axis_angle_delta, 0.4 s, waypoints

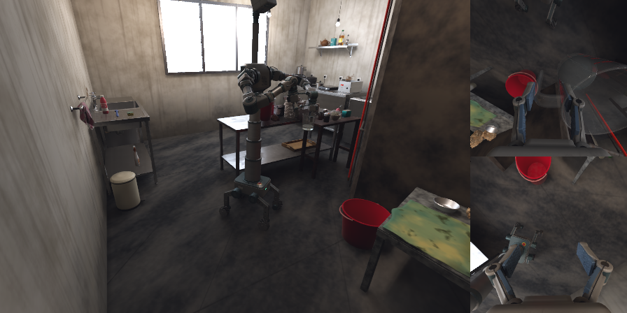R 434 -258 1168, 24 8 -97, 35 -94 1, 96. L 444 243 1009, 2 0 -100, -37 93 -1, 48. Base. Camera 819 -1846 1537, -44 80 -40, 88 48 0

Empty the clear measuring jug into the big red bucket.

right position: 0.0 -0.1 0.0; rotation: 0.96 0.29 -0.01 0.1
left position: 0.0 -0.1 0.1; rotation: 0.98 0.21 0.03 0.5; gripper: 3.9
base: 12.3 3.3 -7.2
